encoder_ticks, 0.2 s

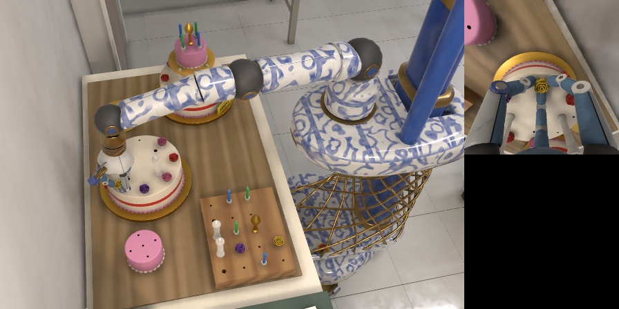R joints -14 75 -22 30 21 72 72, 732 101 117, 9 1 -100, 36 -93 3, 22, tips 0 -19 146, 16 9 146, -16 9 146. Torso joints 534. Base. Camera 580 899 1217, -12 -60 -79, -98 19 0
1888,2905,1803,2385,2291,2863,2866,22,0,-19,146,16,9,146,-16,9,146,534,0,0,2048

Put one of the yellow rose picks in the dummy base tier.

1888,2904,1803,2385,2291,2864,2866,26,0,-22,145,18,11,145,-18,10,146,534,0,0,2048
